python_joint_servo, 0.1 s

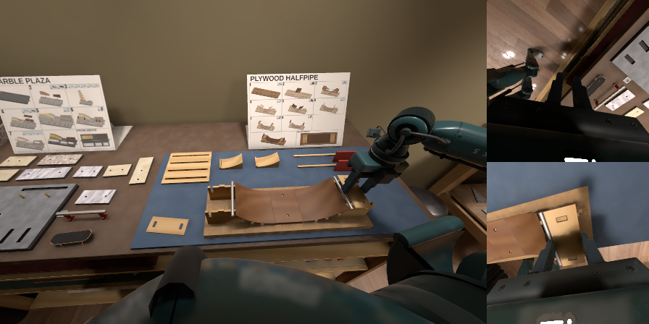R joints 117 97 -124 123 -94 83 39, 315 -404 973, 3 7 -100, -21 -98 -7, 47. L joints 64 101 -67 122 93 -85 -57, 303 444 1012, 0 0 -100, 98 19 0, 18. Torso joints 447. Base. Head -15 45. Camera 108 -21 1378, 68 -19 -71, -26 -96 0
right.servo_j([2.046, 1.698, -2.159, 2.155, -1.633, 1.449, 0.685])
right.gripper.move(0.047)
left.servo_j([1.112, 1.756, -1.173, 2.121, 1.617, -1.483, -1.000])
left.gripper.move(0.018)
torso.move(0.447)
base.move(0.000, 0.000, 0.000)
head.move(-0.267, 0.784)

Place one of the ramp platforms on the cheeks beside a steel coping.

right.servo_j([2.044, 1.698, -2.160, 2.155, -1.635, 1.447, 0.684])
right.gripper.move(0.041)
